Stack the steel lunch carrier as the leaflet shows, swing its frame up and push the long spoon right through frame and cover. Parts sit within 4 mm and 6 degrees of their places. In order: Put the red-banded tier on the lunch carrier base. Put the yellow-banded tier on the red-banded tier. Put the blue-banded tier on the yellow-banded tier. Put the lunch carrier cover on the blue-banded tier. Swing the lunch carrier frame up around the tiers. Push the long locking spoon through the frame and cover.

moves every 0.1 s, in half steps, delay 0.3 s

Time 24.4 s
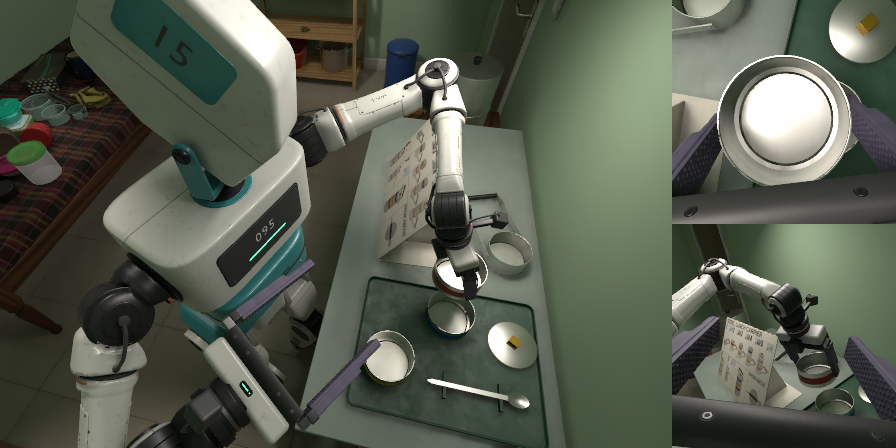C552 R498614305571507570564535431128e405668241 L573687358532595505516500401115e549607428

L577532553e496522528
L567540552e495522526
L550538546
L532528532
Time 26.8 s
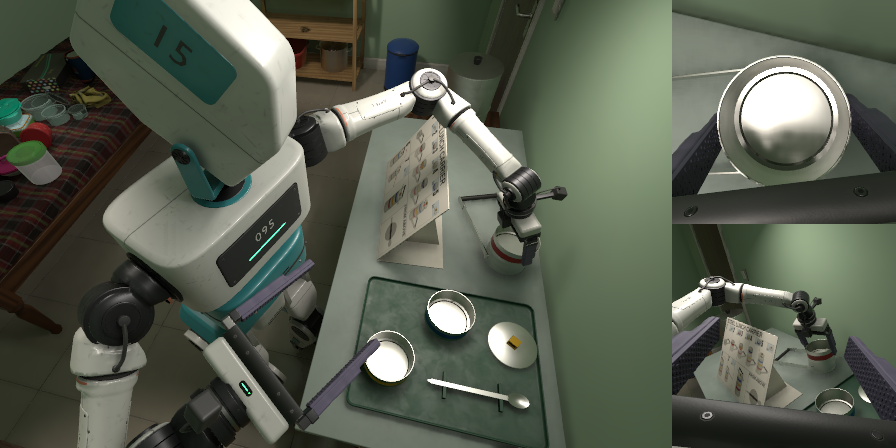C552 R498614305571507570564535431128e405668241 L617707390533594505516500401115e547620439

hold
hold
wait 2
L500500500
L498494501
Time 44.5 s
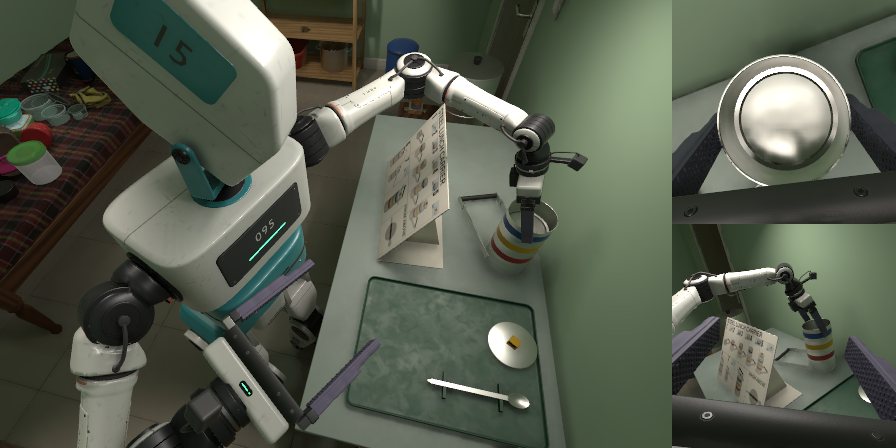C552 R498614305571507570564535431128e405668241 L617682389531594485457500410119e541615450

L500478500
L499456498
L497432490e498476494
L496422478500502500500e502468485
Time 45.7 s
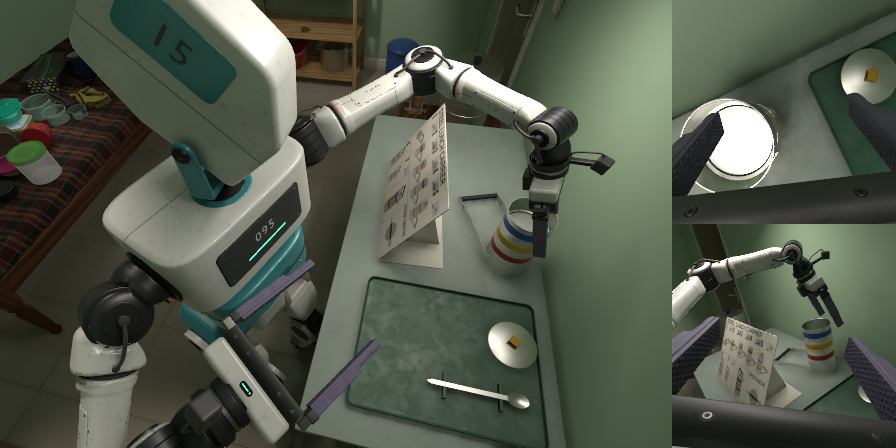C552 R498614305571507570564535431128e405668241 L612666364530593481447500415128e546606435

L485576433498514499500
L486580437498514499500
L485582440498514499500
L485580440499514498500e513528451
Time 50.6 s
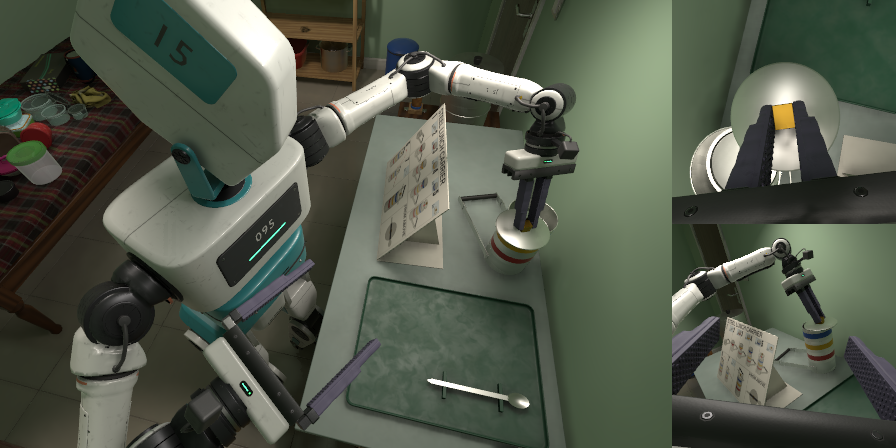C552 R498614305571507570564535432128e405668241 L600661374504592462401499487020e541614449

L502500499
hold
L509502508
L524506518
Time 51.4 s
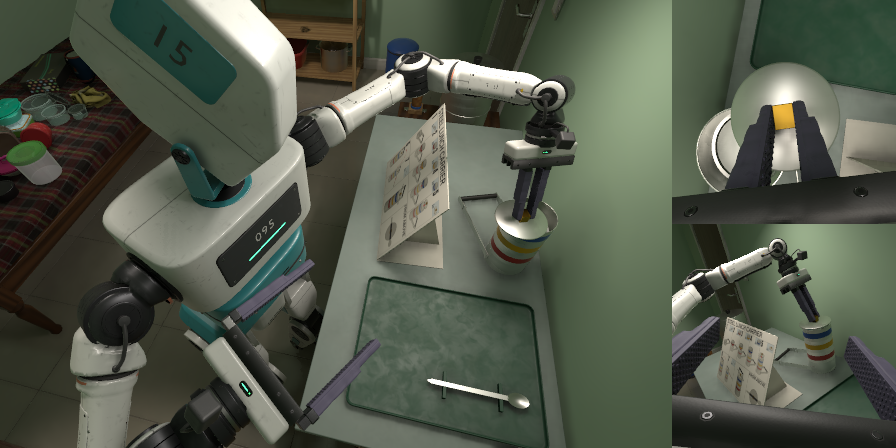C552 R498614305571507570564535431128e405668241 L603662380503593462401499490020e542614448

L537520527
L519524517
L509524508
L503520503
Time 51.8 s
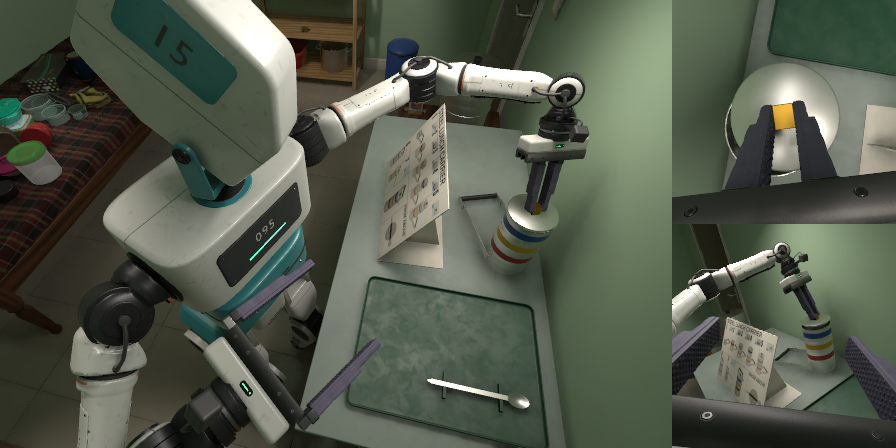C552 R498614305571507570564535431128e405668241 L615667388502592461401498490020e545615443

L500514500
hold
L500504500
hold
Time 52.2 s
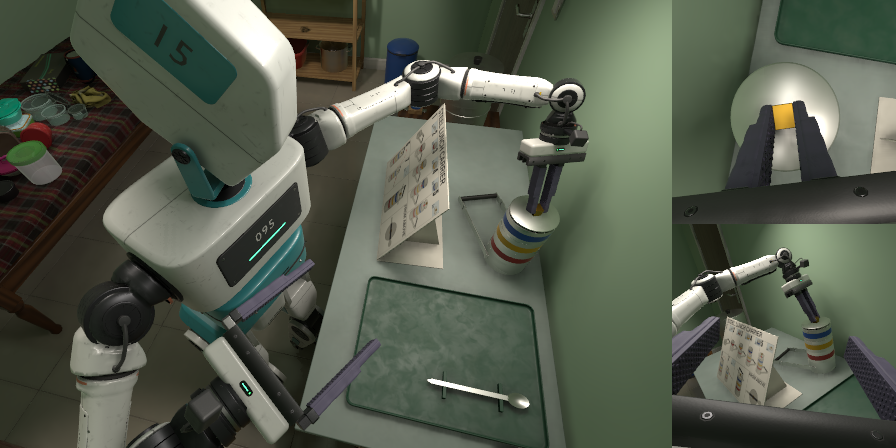C552 R498614305571507570564535431128e405668241 L616671389503592462401499490020e545617443

hold
L500504500498500501526
hold
hold
hold
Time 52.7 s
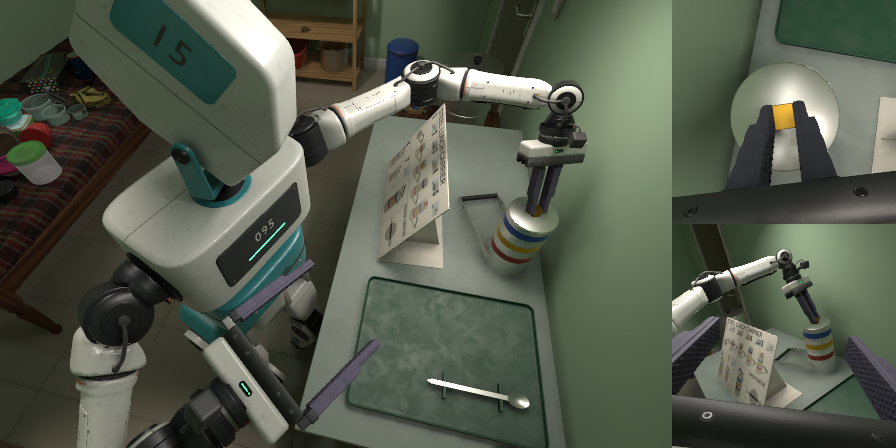C552 R497614305571507570564535431128e405668241 L616671389503592462401499490020e545617444

L499504498500500500500
hold
L500486500
L500466500
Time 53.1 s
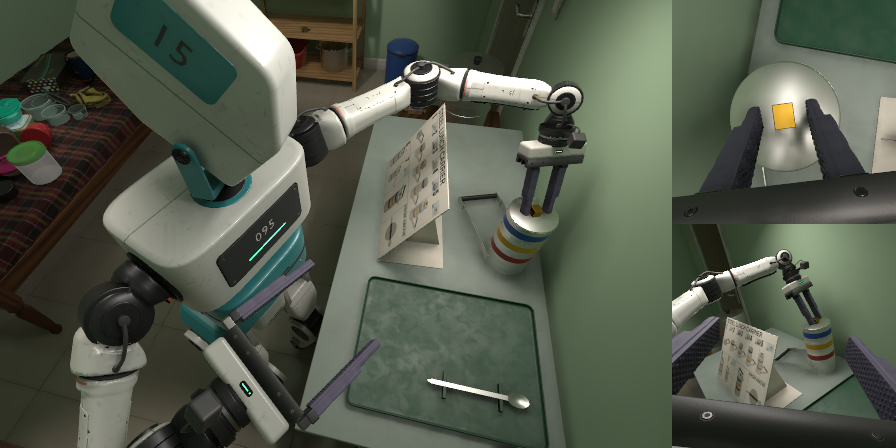C552 R498614305571507570564535431128e405668241 L616672389503592462401499490046e545617444

L499442504500498500500e498474494
L499422513501494502500e497464490
L497428528503486503500
L495460549506474507500
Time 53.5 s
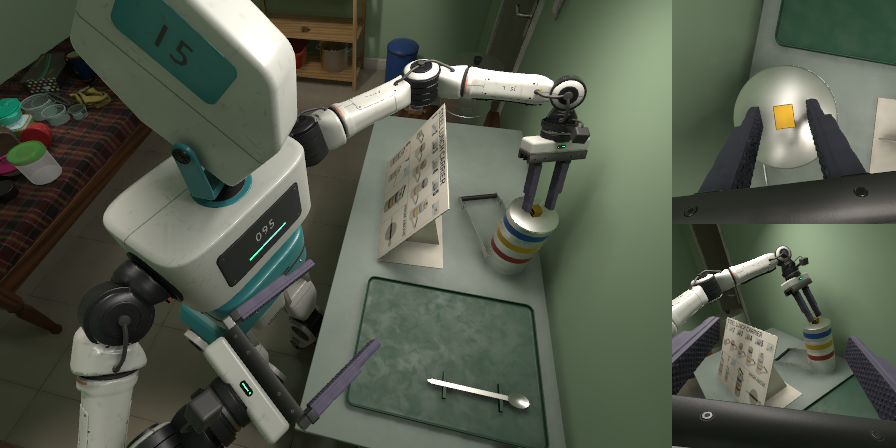C552 R498614305571507570564535431128e405668241 L616662390504592462401499488046e544614443

L495490564506468507500
L495508564506466507500
L496520557507464509500
L496532551507464509500
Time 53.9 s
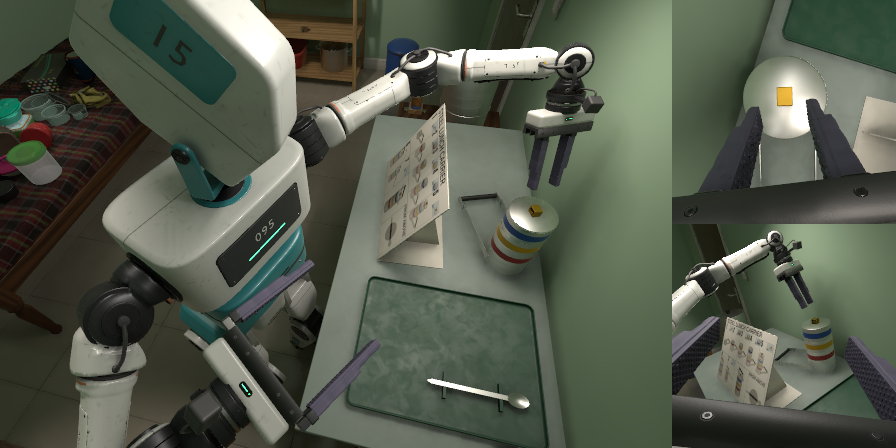C552 R498614305571507570564535432128e405668241 L615655399506594465404496472046e542611446

L497542547506466507500
L498550544506466507500
L497554540507466509500
L496554538507466509500
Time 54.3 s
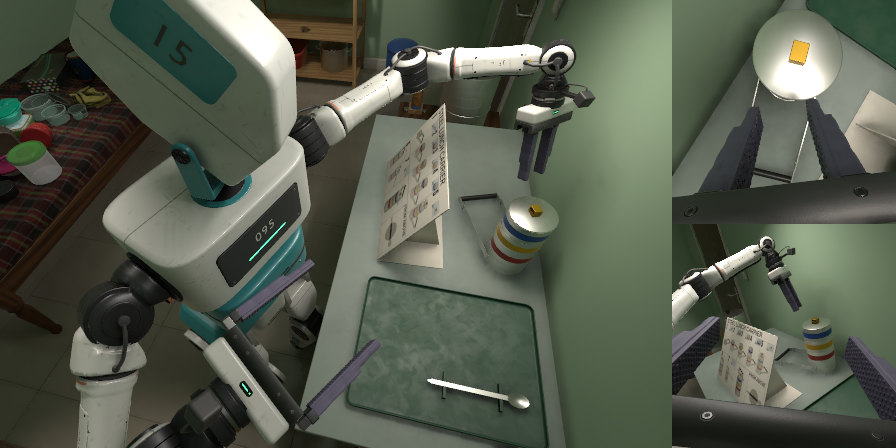C552 R498614305571507570564535432128e405668241 L614661411510595472416493447046e538614453

L496554538507466509500
L497554540506464507500
L495556541506464507500
L495556541506466507500
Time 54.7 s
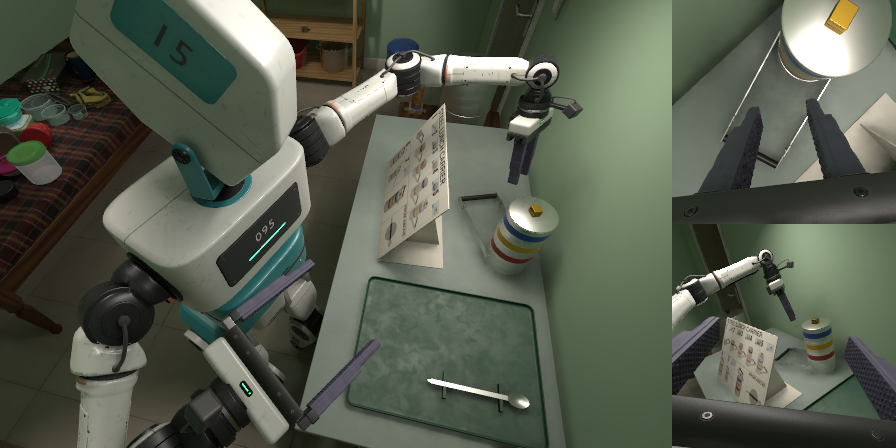C552 R498614305571507570564535431128e405668241 L613673420510597479433491426046e536618457

L495554541506466507500
L497552540506466507500
L494554539507466509500
L494554539507464509500
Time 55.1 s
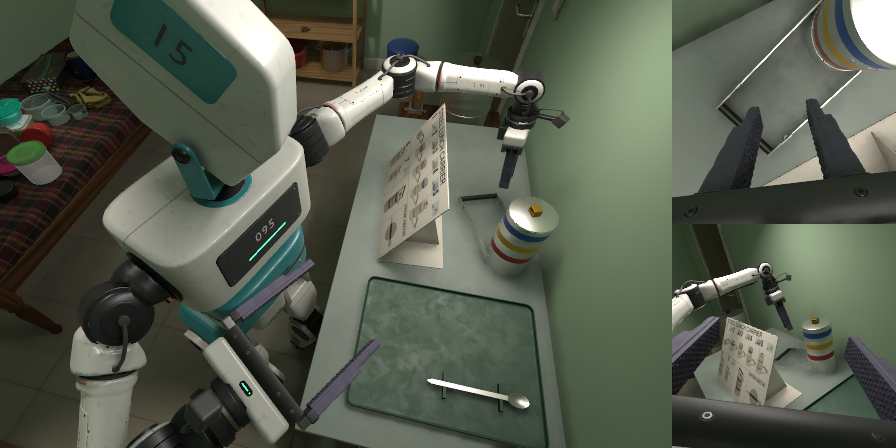C552 R498614305571507570564535431128e405668241 L612687430509599487459492409046e534622460

L494554539508464506500
L494554539508466506500
L494552539506468507500
L496548537506468507500
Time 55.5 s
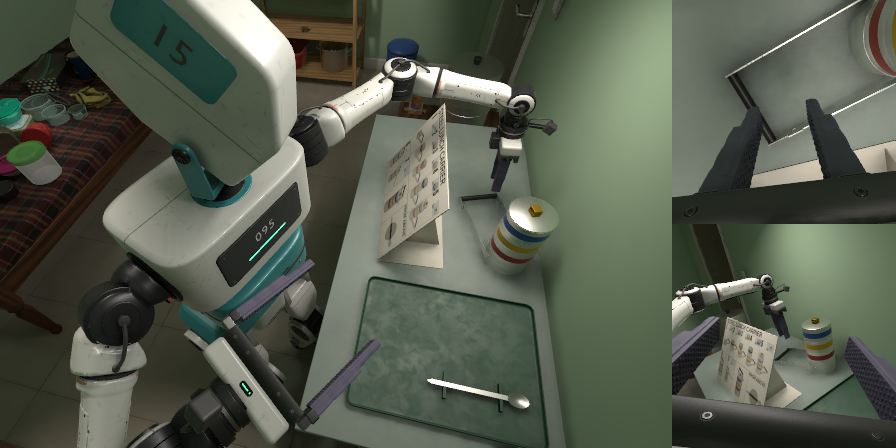C552 R498614305571507570564535431128e405668241 L611699439506600494485495401046e534624460

L498540530505474505500
L498528521503482503500
L498516513502488501500
hold
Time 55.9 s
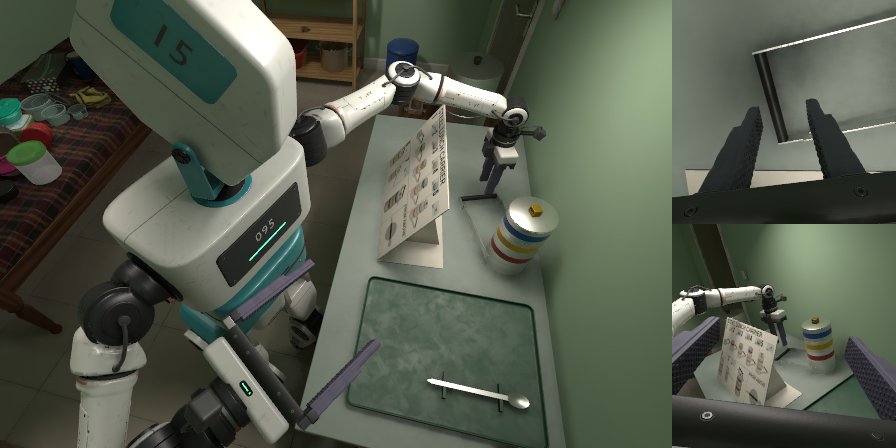C552 R498614305571507570564535431128e405668241 L610708445502600499505499400046e536625458

hold
L500500500
hold
L500510500
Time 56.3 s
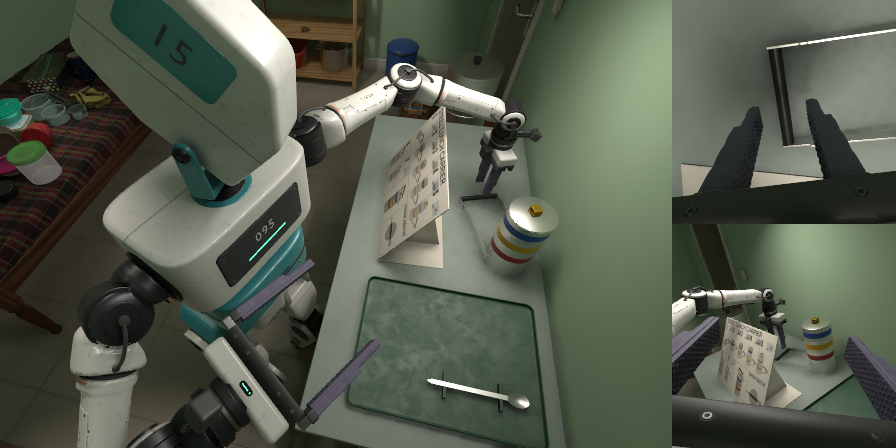C552 R498614305571507570564535431128e405668241 L610710447502600500511500401046e536626458

L500528500
L502544501500502500500
L502550501
L500548500
L500538500
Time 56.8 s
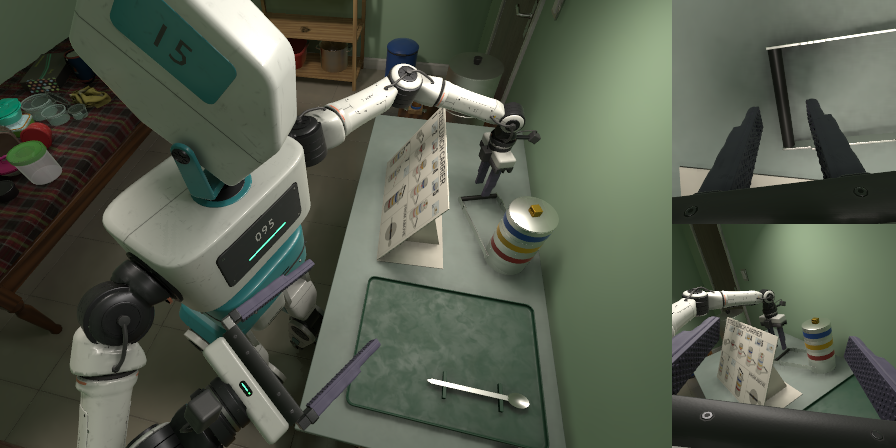C552 R498614305571507570564535431128e405668241 L610714447501600500510500401046e537627456

L500526500
hold
hold
hold
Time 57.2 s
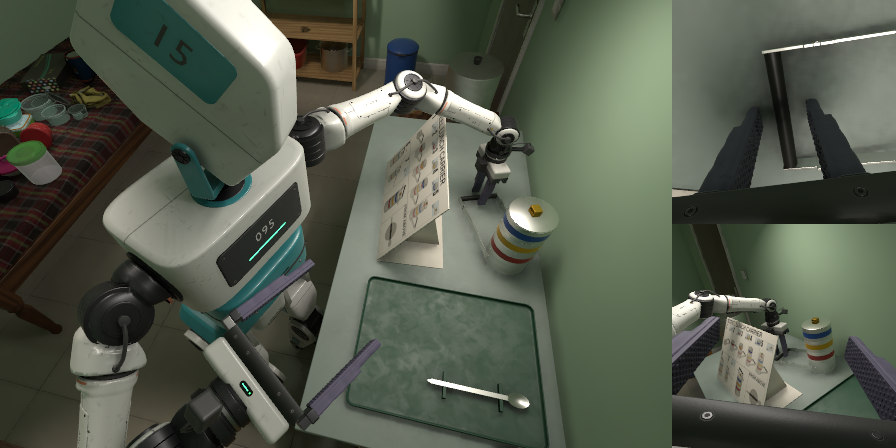C552 R498614305571507570564535431128e405668241 L610724447501600500510500400046e539630454

hold
L500500500500500500468
hold
hold
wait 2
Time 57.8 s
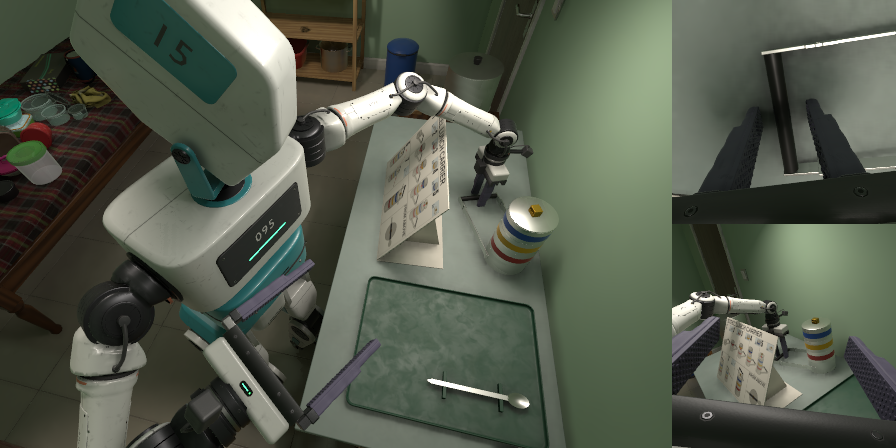C552 R498614305571507570564535431128e405668241 L610725447502600500510500400046e539630454

hold
L500496500
L500478500
L500456500
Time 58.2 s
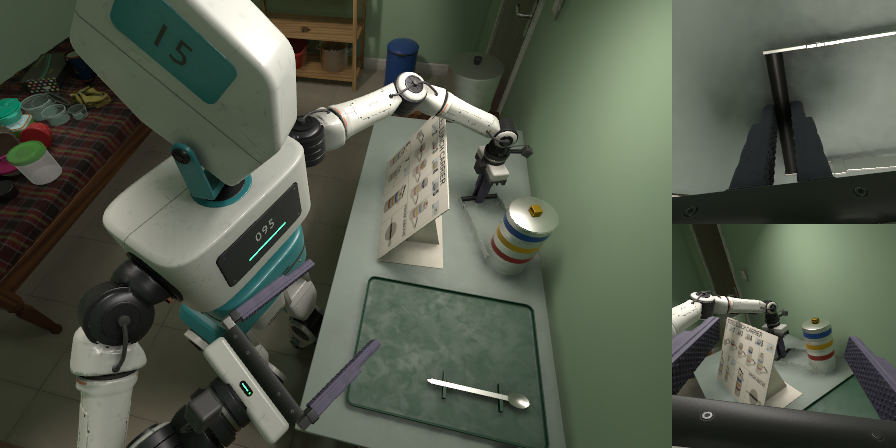C552 R498614305571507570564535431128e405668241 L610725447502600500510500400016e539630454

L501432498501500498497
L502416491505500496500
L501410483505500496500
L501410475507500494500
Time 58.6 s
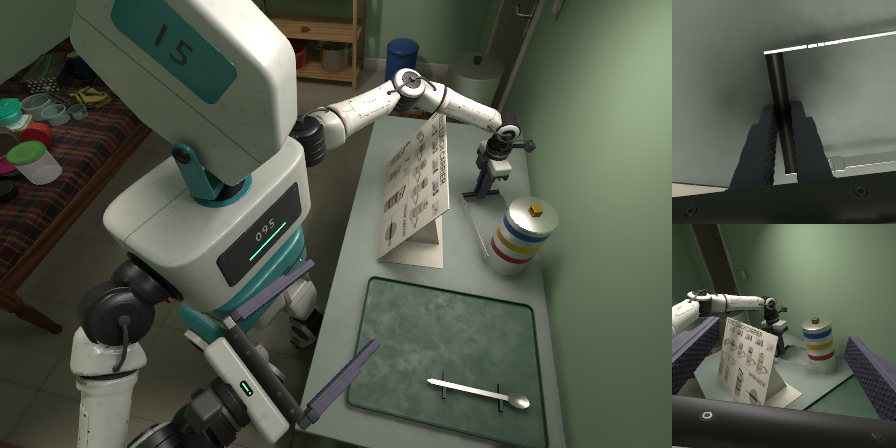C552 R498614305571507570564535432128e405668241 L610716448502600501510501401016e537627457

L503414468507500494500
L503416460507500494500e501478496
L505420451507502494500e509470487
L507424444507502494500e515472479
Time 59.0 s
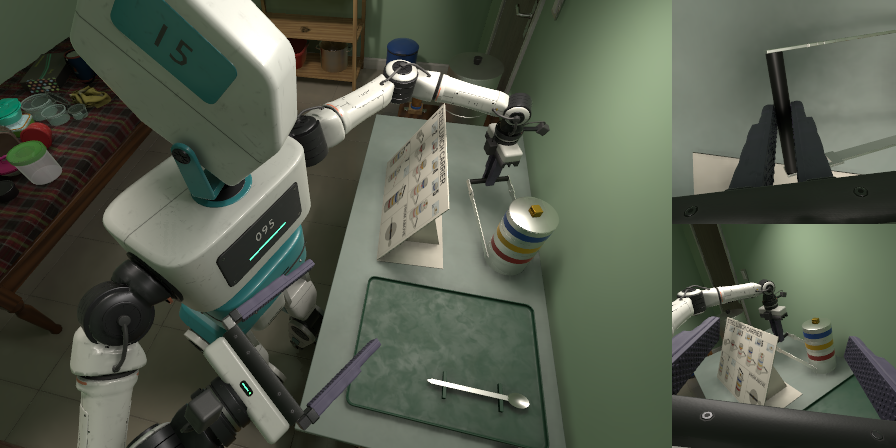C552 R498614305571507570564535432128e405668241 L610696443507599507510507401016e534624460

L505430438507500496500
L506436432507500496500
L508442425507502494500
L509448421507502494500
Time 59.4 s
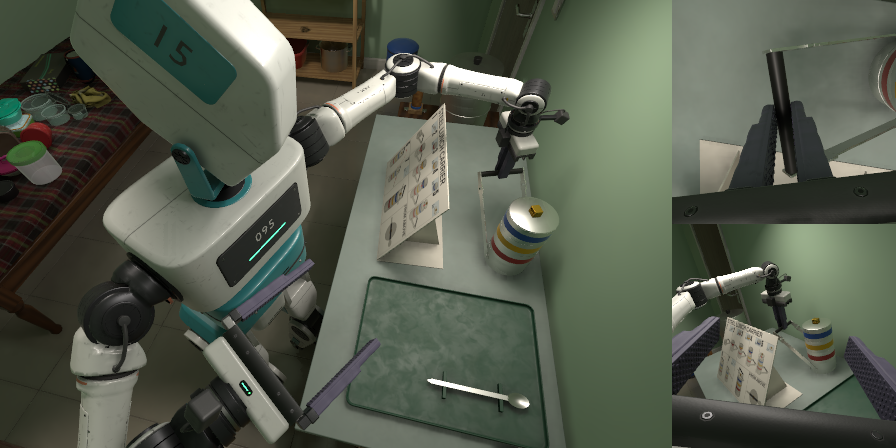C552 R498614305571507570564535431128e405668241 L612677430511598515510514401016e537618455

L509458414507502494500
L508466412507502494500
L509476414507502494500
L510484418505500496500
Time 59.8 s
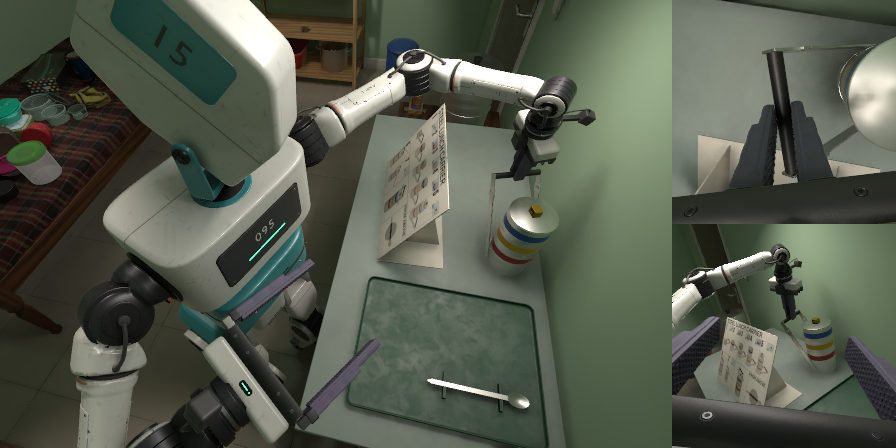C552 R498614305571507570564535431128e405668241 L613666415516597520510519402016e543611445

L508492433
L506498455
L502502479
hold
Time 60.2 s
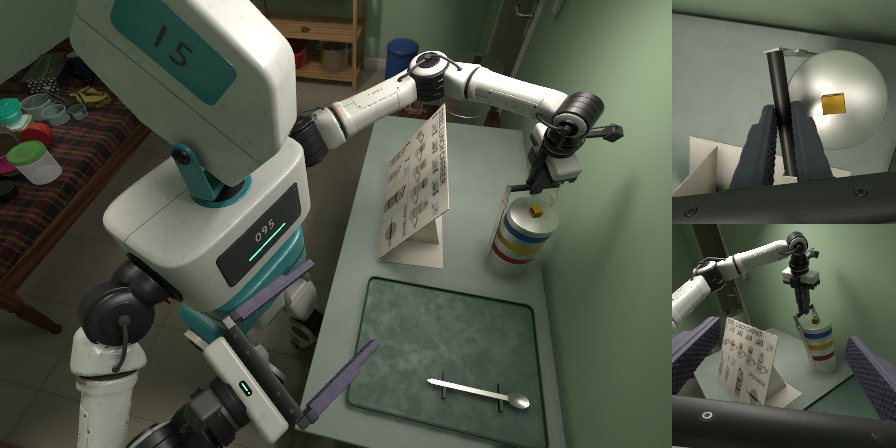C552 R498614305571507570564535431128e405668241 L615661398518595525510523403016e547606432

hold
hold
L502502491504502501492
L503502480508502500492
L504502476513500501492
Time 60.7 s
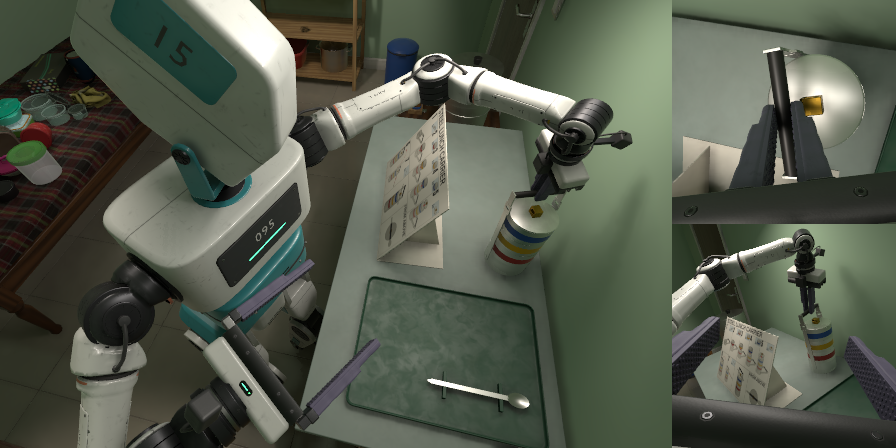C552 R498614305571507570564535431128e405668241 L615661396519595525511523403016e548606430

L502502479513500501500
L502502485509504502500
L502502491506512500500
L501502496502522499500
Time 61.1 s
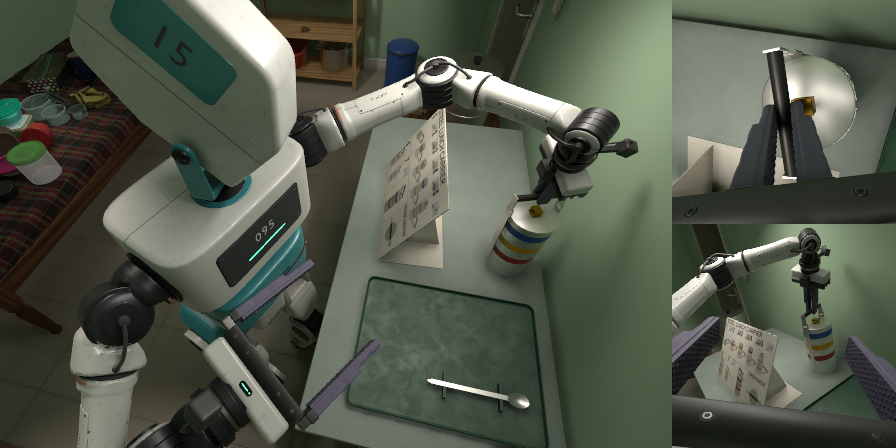C552 R498614305571507570564535431128e405668241 L616661391518593531510530405015e550605421

L501502498500530500500
L501502502502536501500
L501502502502538499500
L501502502500538500500e491498536
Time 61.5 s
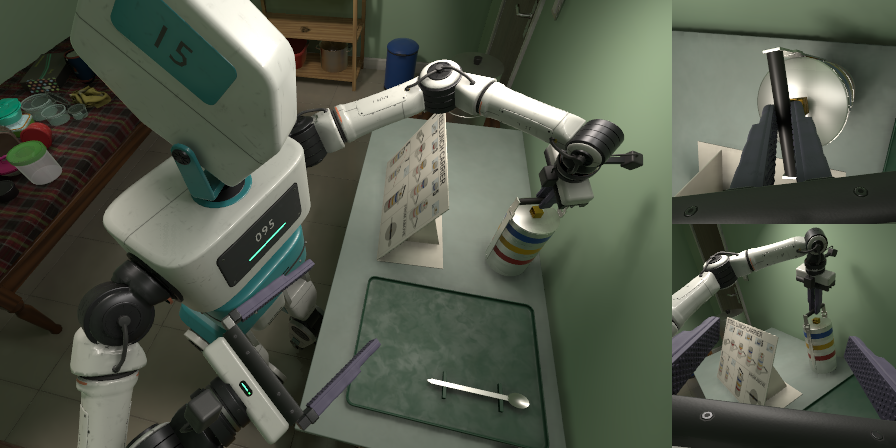C552 R498614305571507570564535431128e405668241 L616661389522592531499533405015e549605423

L501502502500538500500
L501502502500538500500
L502502499500538500500
L502502499500538500500
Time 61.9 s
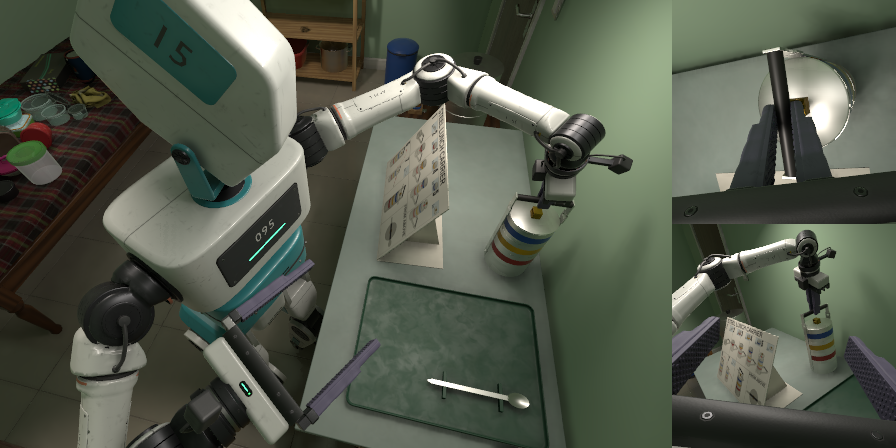C552 R498614305571507570564535432128e405668241 L616661389531592525472533410015e547605431

L500502500500538500500
L500502500501538502500
L502502499501536502500
L500502500501538502500
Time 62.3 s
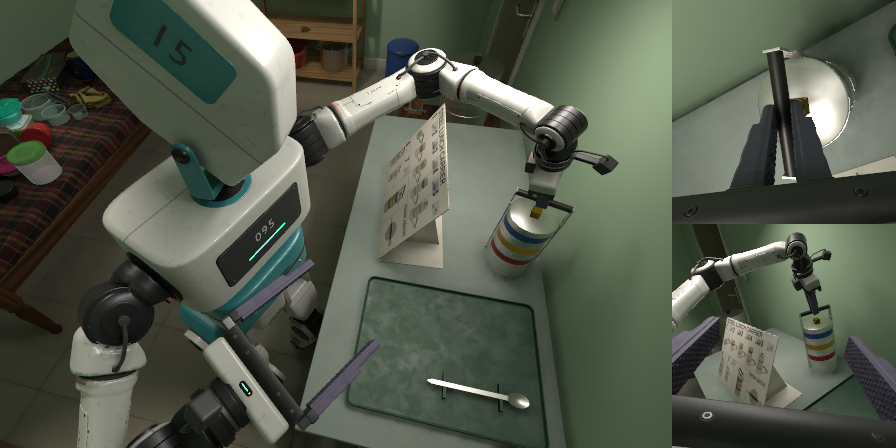C552 R498614305571507570564535432128e405668241 L616661389536592515448534422015e545607439

L500502500500538500500
L501502502500536500500
L500502500501538502500
L500502500500538500500
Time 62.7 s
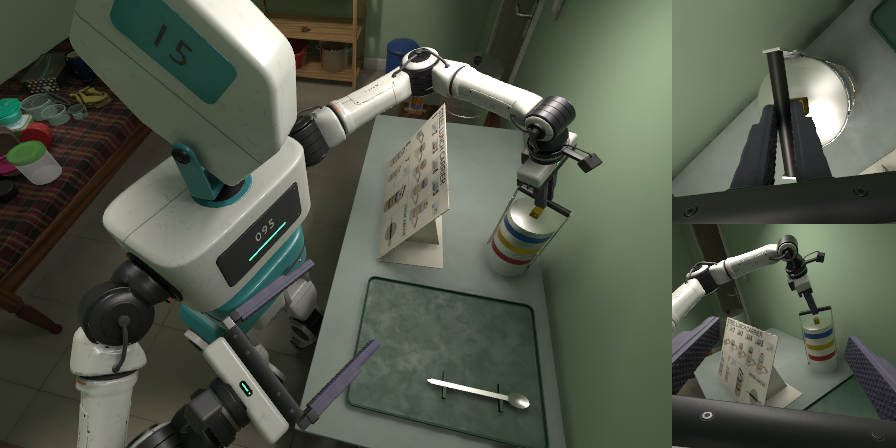C552 R498614305571507570564535432128e405668241 L616661389539592504427534440015e543610445

L500502500500538500500
L500502500500538500500
L502502499500538500500e491500513
L502502499500536500500
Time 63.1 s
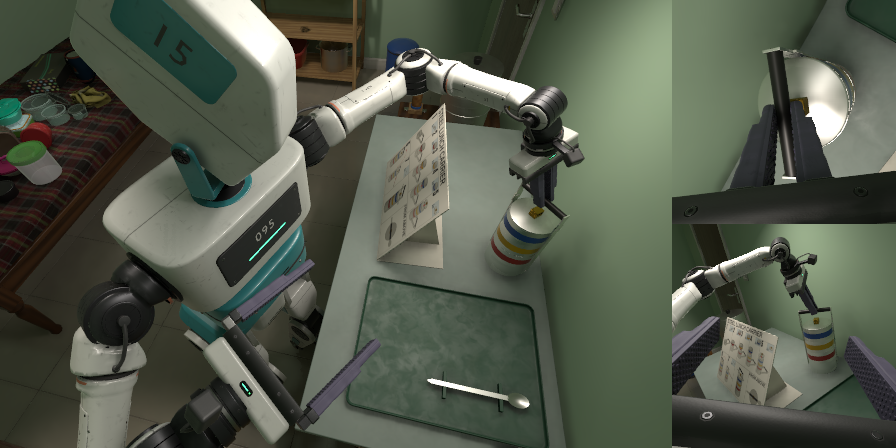C552 R498614305571507570564535432128e405668241 L616661389539592493413534463015e540613449

L500502500500536500500
L500502500500538500500
L500502500500538500500
L502502499500538500500
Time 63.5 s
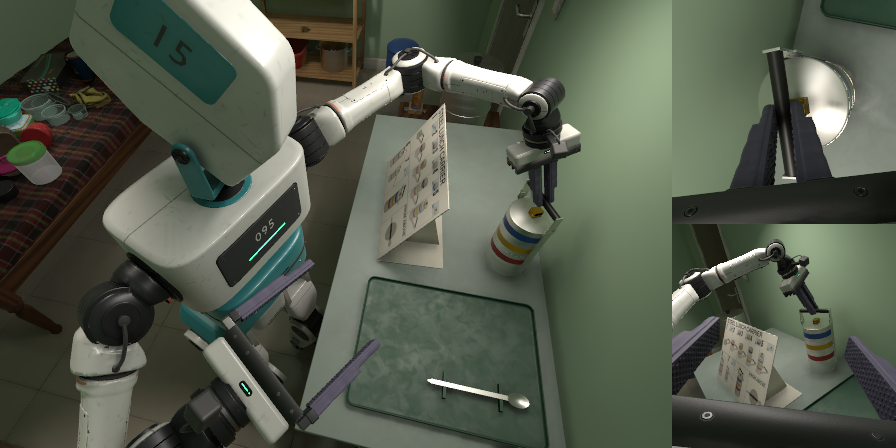C552 R498614305571507570564535431128e405668241 L616661389535592482406534489015e539613452

L502502499500538500500
L502502499500536500500
L502502499500532500500
L500502500499524498500
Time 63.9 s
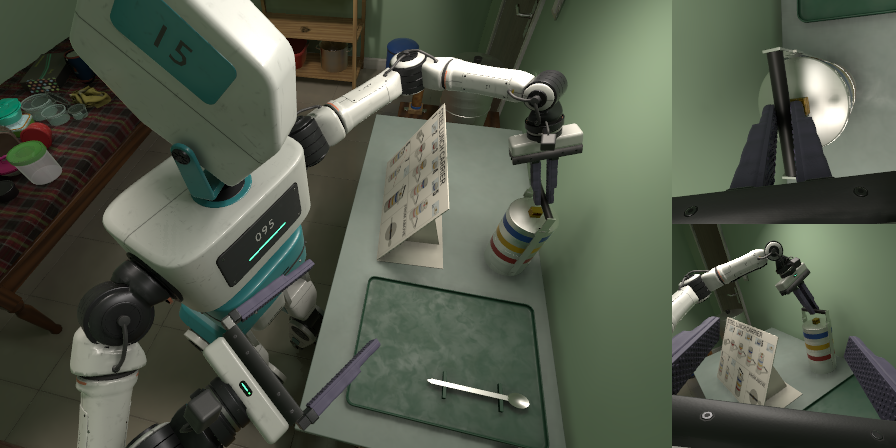C552 R498614305571507570564535431128e405668241 L616661389528592473407533517015e539614452

L500502500499518498500
hold
hold
hold
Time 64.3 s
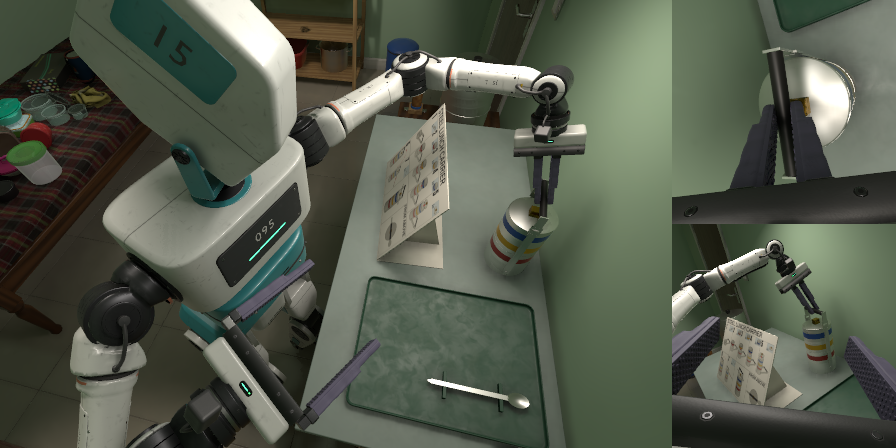C552 R498614305571507570564535431128e405668241 L616661389522592467414534537015e540615451

L502502499500500500537
hold
hold
hold
hold
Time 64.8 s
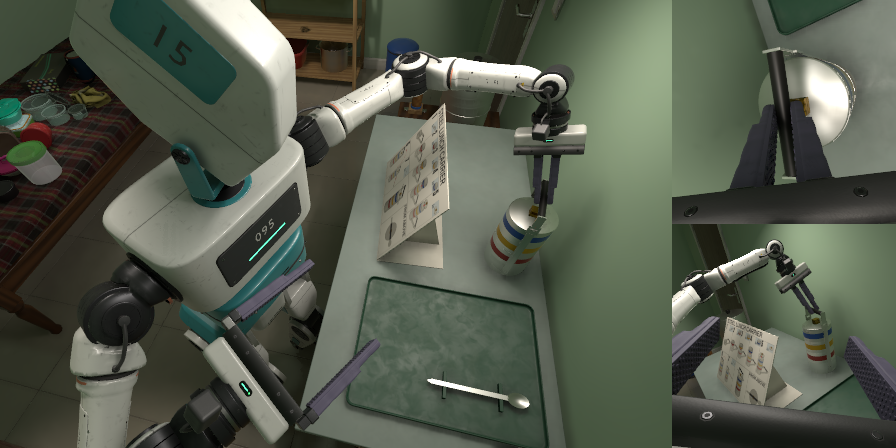C552 R498614305571507570564535431128e405668241 L616661389521592467414534538015e540615451

hold
hold
hold
L500488500
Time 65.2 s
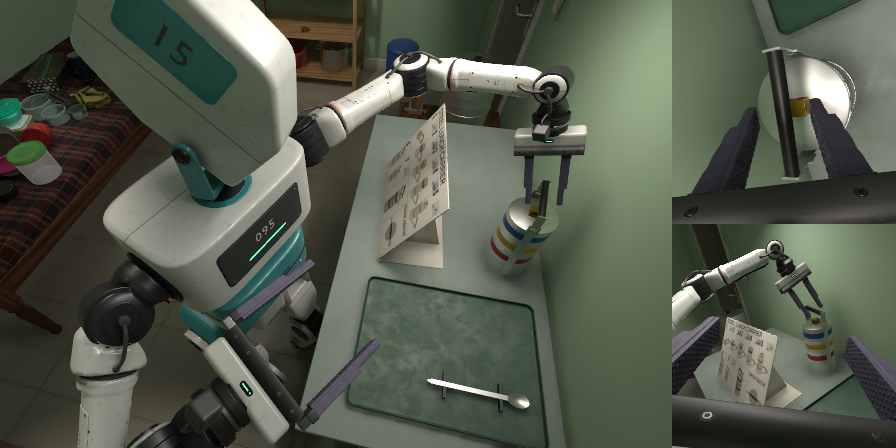C552 R498614305571507570564535431128e405668241 L616661389521592467414534538052e540615451

L500466500
L498442494500498500500
L496422485500494500500
L493428462499486502500
L488458435495474505500e510468468
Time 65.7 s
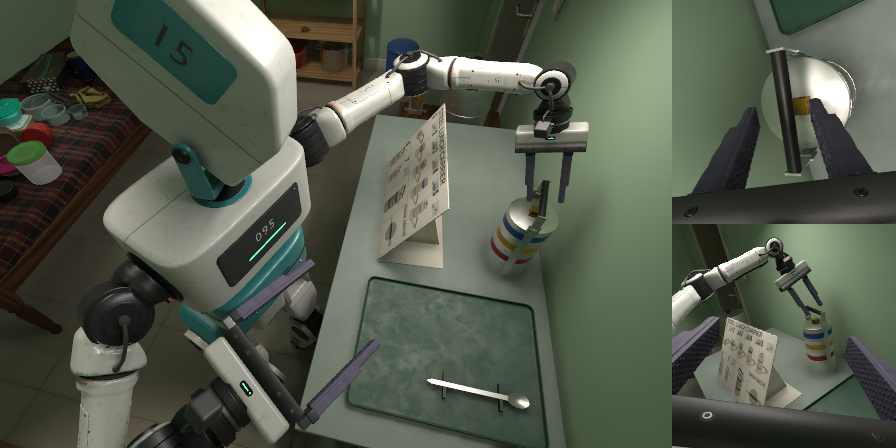C552 R498614305571507570564535431128e405668241 L616656389521592467414534538052e540613449

L485486417493466506500
L482500414493464506500
L483510418493464504500
L484520421493464504500
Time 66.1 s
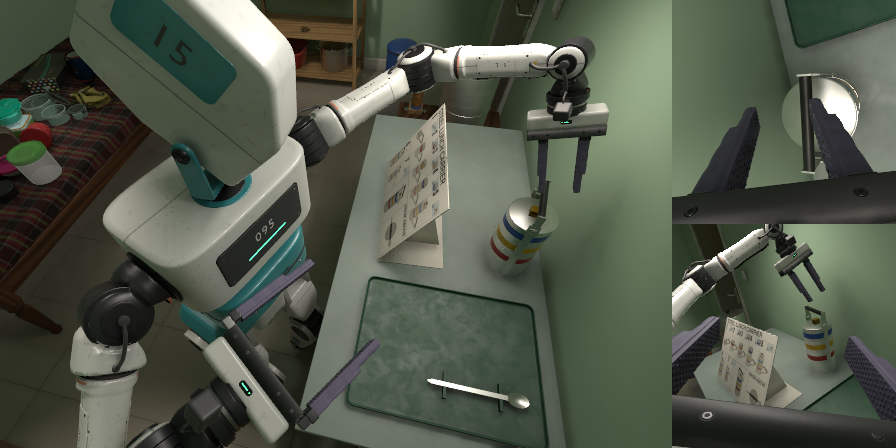C552 R498614305571507570564535431128e405668241 L614644378524592468408532524052e543606443

L485530425493464506500
L486538429493464506500
L485546432491464507500e512496463
L486554435491464505500e512496461
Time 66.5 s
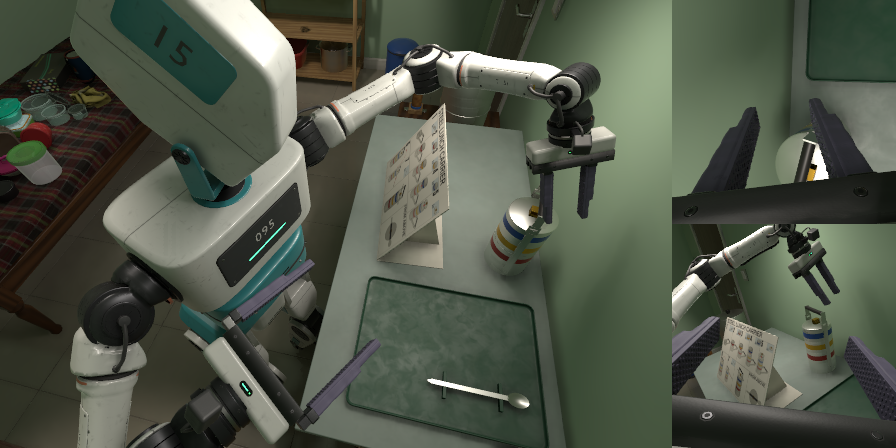C552 R498614305571507570564535431128e405668241 L610648358529591472404528493052e546604435

L488558437493464504500
L488560437493464506500
L486560437493466506500
L486560437493466504500
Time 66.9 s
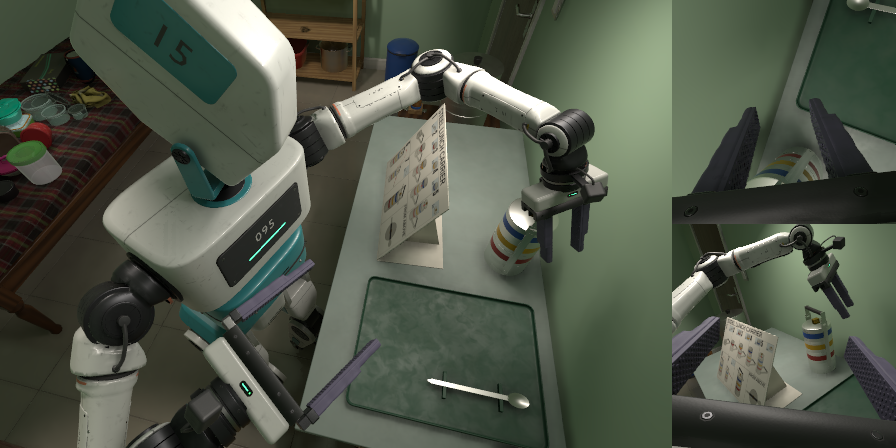C552 R498614305571507570564535431128e405668241 L608658345533591475408524469052e548604425

L486560437491464505500
L486560437491464505500
L486560437493464504500
L486560437493464506500
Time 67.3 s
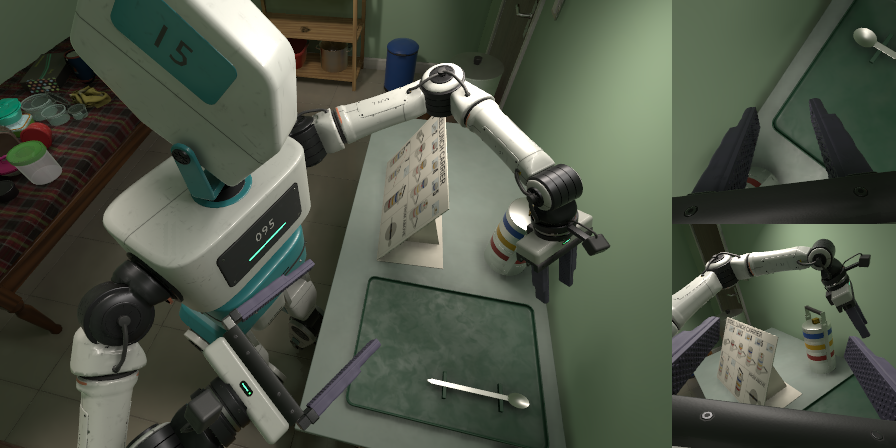C552 R498614305571507570564535431128e405668241 L605671331535591479419518444052e551606412

L486560437493464506500
L486560437493464504500
L484558438493464504500
L484558438493466504500
